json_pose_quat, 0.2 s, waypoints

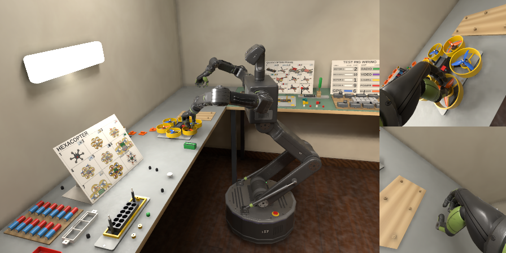R 399 -393 1009, 1 0 -100, 94 -34 1, 11, tips 17 29 106, 18 65 108, 6 44 74, -10 40 66, -21 39 59. L 473 65 885, 5 -4 -100, -74 67 -6, 15, tips 15 -32 124, 24 -62 125, 6 -62 125, -10 -40 66, -21 -39 60. Base. Camera 311 1711 1590, 9 -91 -39, -99 -7 -8
{"right": {"position": [0.399, -0.393, 1.009], "rotation": [0.001, 0.819, 0.574, 0.005], "gripper": 0.011, "thumb": [0.017, 0.029, 0.106], "index": [0.018, 0.065, 0.108], "middle": [0.006, 0.044, 0.074], "ring": [-0.010, 0.040, 0.066], "little": [-0.021, 0.039, 0.059]}, "left": {"position": [0.473, 0.065, 0.885], "rotation": [0.013, -0.404, 0.914, -0.027], "gripper": 0.015, "thumb": [0.015, -0.032, 0.124], "index": [0.024, -0.062, 0.125], "middle": [0.006, -0.062, 0.125], "ring": [-0.010, -0.040, 0.066], "little": [-0.021, -0.039, 0.060]}, "base": [0.000, 0.000, 0.000]}

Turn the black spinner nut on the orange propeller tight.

{"right": {"gripper": 0.010, "index": [0.017, 0.065, 0.108], "middle": [0.006, 0.044, 0.073]}, "left": {"position": [0.481, 0.060, 0.887], "middle": [0.007, -0.061, 0.124], "little": [-0.022, -0.039, 0.059]}}
